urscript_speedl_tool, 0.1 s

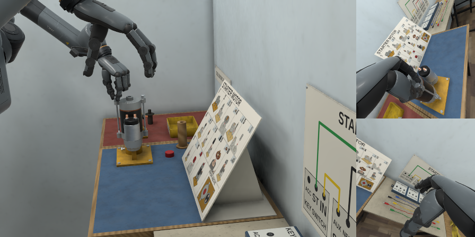R -119 176 870, 0 100 0, 100 0 -6, 96, tips 17 -13 122, 29 106 123, 6 107 125, -18 107 121. L -226 397 1517, 1 100 0, -80 1 60, 2, tips 17 -33 124, 25 -60 125, 6 -44 75, -13 -40 67. Base. Camera 1461, -1 31 95, 100 5 0

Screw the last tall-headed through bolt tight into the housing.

speedl(in_tool([0.000, 0.000, 0.000, 0.00, 0.00, 0.00]), a=5) # right
rq_move(0) # right
set_thumb([0.000, 0.000, 0.000]) # right
set_index([0.000, 0.000, 0.000]) # right
set_middle([0.000, 0.000, 0.000]) # right
set_ring([0.000, 0.000, 0.000]) # right
speedl(in_tool([0.006, -0.013, -0.001, -0.03, 0.01, 1.85]), a=5) # left
rq_move(255) # left
set_thumb([0.005, -0.047, -0.014]) # left
set_index([-0.001, 0.053, -0.022]) # left
set_middle([0.000, 0.000, -0.021]) # left
set_ring([0.000, 0.000, -0.021]) # left
set_base([0.000, 0.000, 0.00])
